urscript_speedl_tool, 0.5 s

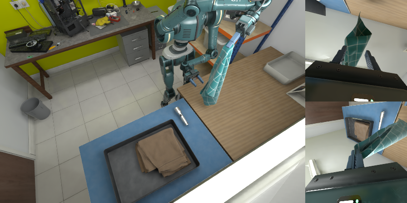R 357 454 611, -56 66 -50, 48 75 45, 2. L 319 863 715, 44 4 -90, 90 0 44, 57. Base. Camera 1021, -4 84 54, 100 4 0

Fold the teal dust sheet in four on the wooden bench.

speedl(in_tool([0.006, 0.007, -0.014, -0.03, 0.04, 0.03]), a=5) # right
rq_move(254) # right
speedl(in_tool([0.008, -0.026, 0.001, -0.23, 0.01, -0.02]), a=5) # left
rq_move(124) # left
set_base([0.000, 0.000, 0.000])
